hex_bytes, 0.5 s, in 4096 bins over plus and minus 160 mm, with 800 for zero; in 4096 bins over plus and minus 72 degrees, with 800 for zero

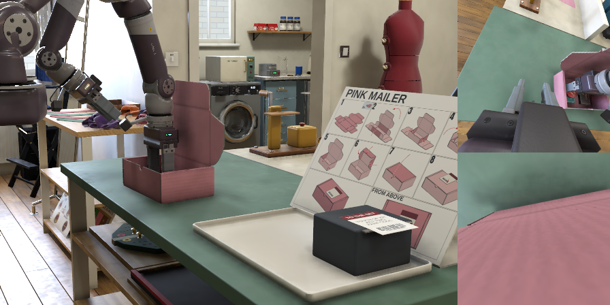R -172 323 1459, 0 100 0, 55 0 -84, 65. L -320 189 1611, 68 69 25, 47 -15 -87, 36. Base. Camera 357, 0 18 98, 100 0 0

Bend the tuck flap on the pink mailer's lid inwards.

7BF8B13A38008008004E17FE7FF7FC8008008009CA800800800
